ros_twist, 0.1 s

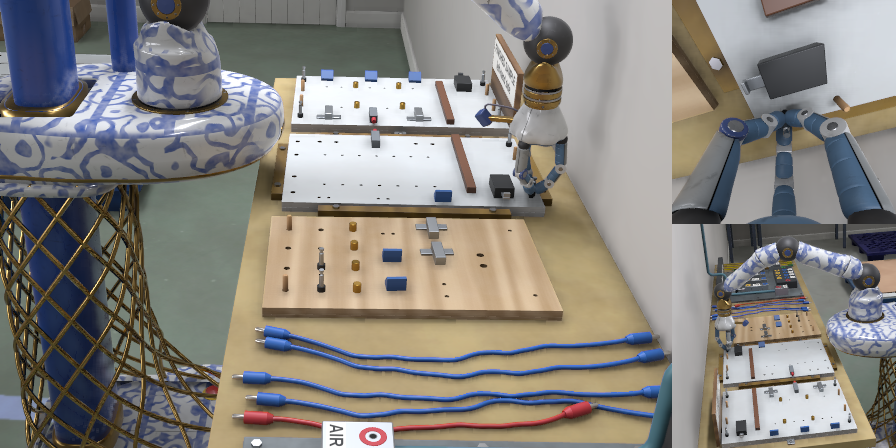R 652 -67 42, 4 6 -100, 71 70 7, 1, tips 0 -7 145, 8 5 146, -8 5 146. Base. Camera 302 -1434 681, 1 88 -47, 100 0 2

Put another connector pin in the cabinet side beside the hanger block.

twist: {linear: {x: 0.002, y: 0.000, z: -0.040}, angular: {x: 0.00, y: 0.00, z: 0.00}}
gripper: {position: 0.000}
thumb: {thumb_x: 0.000, thumb_y: 0.000, thumb_z: 0.000}
index: {index_x: 0.000, index_y: 0.000, index_z: 0.000}
middle: {middle_x: 0.000, middle_y: 0.000, middle_z: 0.000}
cmd_vel: {linear: {x: 0.000, y: 0.000}, angular: {z: 0.00}}
